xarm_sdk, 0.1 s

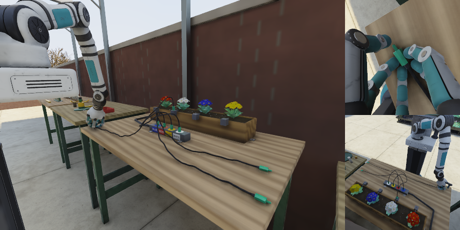R 369 485 822, -10 53 -84, 15 -83 -54, 41, tips 0 -41 146, 15 -4 148, 14 18 145, -13 18 146, -13 -3 148. Base. Camera 27 -643 1119, 68 70 -22, 72 -70 -3
arm.set_servo_cartesian([369.4, 484.6, 822.0, -147.5, 0.0, 10.4])
arm.set_gripper_position(220)
arm.move_thumb(0.0, -40.7, 146.5)
arm.move_index(15.0, -4.2, 148.3)
arm.move_middle(13.6, 18.1, 145.5)
arm.move_ring(-13.3, 17.5, 145.8)
arm.move_little(-13.5, -3.3, 148.4)
base.move(0.0, 0.0, 0.0)

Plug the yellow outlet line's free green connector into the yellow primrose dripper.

arm.set_servo_cartesian([369.5, 484.2, 822.1, -137.4, 0.3, 10.4])
arm.set_gripper_position(186)
arm.move_thumb(0.0, -35.8, 146.5)
arm.move_index(11.0, -3.4, 146.9)
arm.move_middle(12.4, 16.5, 146.8)
arm.move_ring(-11.1, 15.8, 146.1)
arm.move_little(-9.9, -3.2, 146.8)
